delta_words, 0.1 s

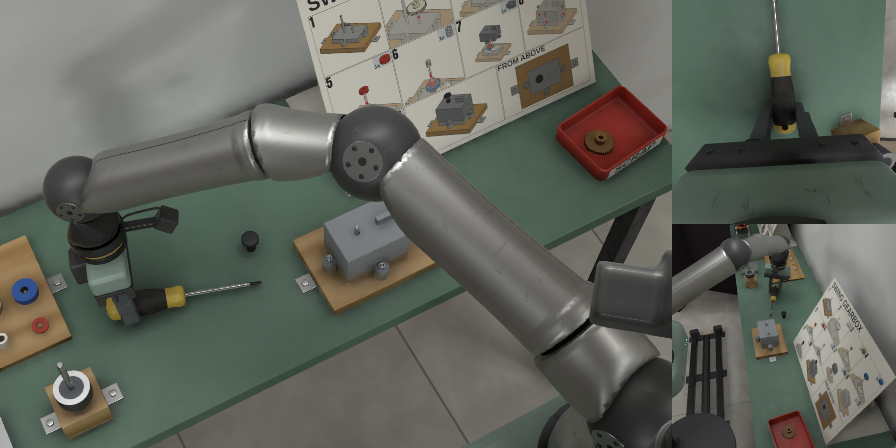R -255 1312 644, 13 98 -17, 23 -20 -95, 31. Camera 1331, 1 86 50, 100 -1 0

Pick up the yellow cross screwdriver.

R up 2 close 31
